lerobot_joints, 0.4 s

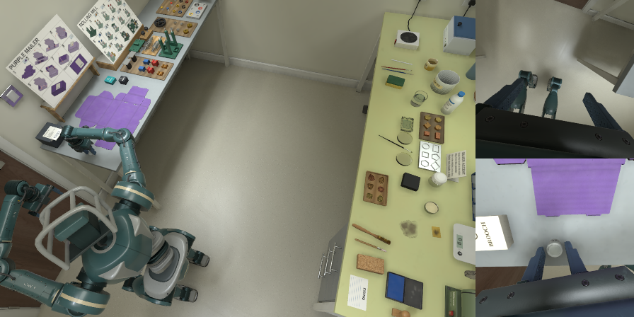R joints 91 56 -88 69 -91 92 -87, 536 -431 849, 1 -1 -100, -99 -17 -1, 37. L joints 117 0 -87 74 -65 99 -103, 410 -76 1027, 0 0 -100, 0 -100 0, 110. Torso joints 265. Base. Camera -614 40 2184, 21 -43 -88, -95 -29 -8
{"right_j1.pos": 90.9, "right_j2.pos": 56.4, "right_j3.pos": -88.1, "right_j4.pos": 69.3, "right_j5.pos": -90.9, "right_j6.pos": 92.3, "right_j7.pos": -86.9, "right_grip.pos": 33, "left_j1.pos": 116.5, "left_j2.pos": -0.2, "left_j3.pos": -87.2, "left_j4.pos": 74.3, "left_j5.pos": -64.9, "left_j6.pos": 99.2, "left_j7.pos": -102.7, "left_grip.pos": 100, "t1.pos": 264.5, "forward.pos": 0.0, "left.pos": 0.0, "turn_left.pos": 0.0}

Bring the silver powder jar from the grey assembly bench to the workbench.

{"right_j1.pos": 90.9, "right_j2.pos": 56.4, "right_j3.pos": -88.1, "right_j4.pos": 69.3, "right_j5.pos": -90.9, "right_j6.pos": 92.3, "right_j7.pos": -86.9, "right_grip.pos": 25, "left_j1.pos": 116.5, "left_j2.pos": -0.2, "left_j3.pos": -87.2, "left_j4.pos": 74.3, "left_j5.pos": -64.9, "left_j6.pos": 99.2, "left_j7.pos": -102.7, "left_grip.pos": 100, "t1.pos": 264.5, "forward.pos": 0.0, "left.pos": 0.0, "turn_left.pos": 0.0}
